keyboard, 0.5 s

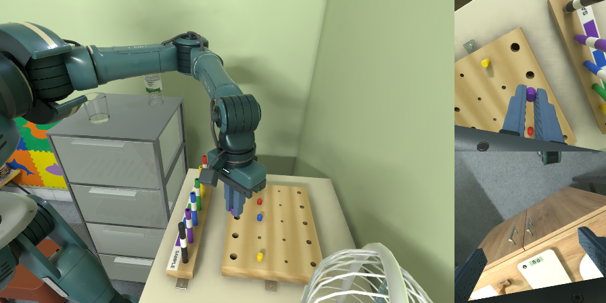R -314 171 -75, 0 100 0, 38 0 92, 110. L 21 387 388, 1 100 0, -70 1 72, 11. Base. Camera 483, 1 54 84, 100 -2 0

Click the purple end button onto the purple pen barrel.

L> a83 r38 s3 x11
